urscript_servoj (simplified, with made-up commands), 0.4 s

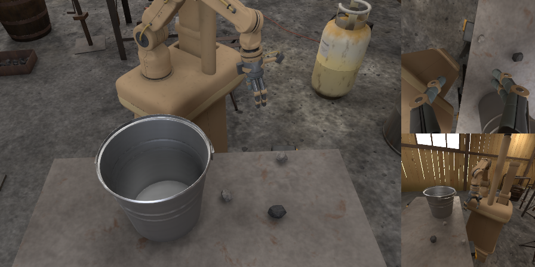R joints -96 30 81 -17 70 22, 14 383 1023, -4 15 -99, 59 80 10, 78, tips 0 -46 122, 10 46 123, -10 46 123. Torso joints 476. Camera 683 772 1642, -51 -47 -71, -65 76 -4
servoj([-1.6712, 0.5291, 1.4215, -0.3044, 1.2182, 0.3839])
rq_move(68)
set_thumb([0.000, -0.046, 0.122])
set_index([0.010, 0.046, 0.123])
set_middle([-0.010, 0.046, 0.123])
set_torso([0.476])

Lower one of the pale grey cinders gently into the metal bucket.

servoj([-1.6686, 0.8478, 1.2522, -0.2032, 0.9438, 0.6883])
rq_move(106)
set_thumb([0.000, -0.036, 0.122])
set_index([0.010, 0.038, 0.123])
set_middle([-0.010, 0.038, 0.123])
